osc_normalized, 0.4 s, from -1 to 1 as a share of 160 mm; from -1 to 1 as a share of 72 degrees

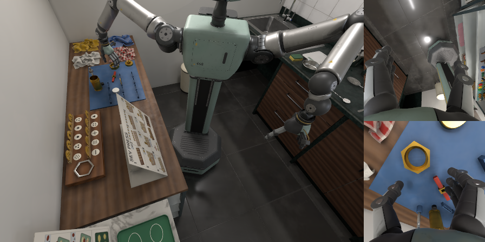R -204 -755 863, 1 1 -100, 25 97 1, 93, tips 0 -56 145, 23 55 146, 0 55 147, -23 54 147. L 434 372 1035, 0 0 -100, 0 -100 0, 126, tips 0 76 145, 23 -74 147, 0 -74 147, -23 -74 147. Base. Camera 928 -56 1706, -61 -6 -79, -15 99 4

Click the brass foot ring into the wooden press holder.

[-0.254, -0.040, -0.095, -0.004, 0.001, -0.015, -0.49, 0.000, 0.000, 0.000, 0.000, 0.000, 0.000, 0.000, 0.000, 0.000, 0.000, 0.000, 0.000, -0.005, 0.000, 0.002, 0.000, 0.000, 0.000, -1.00, 0.000, 0.000, 0.000, 0.000, 0.000, 0.000, 0.000, 0.000, 0.000, 0.000, 0.000, 0.000, 0.000, 0.000, 0.000]
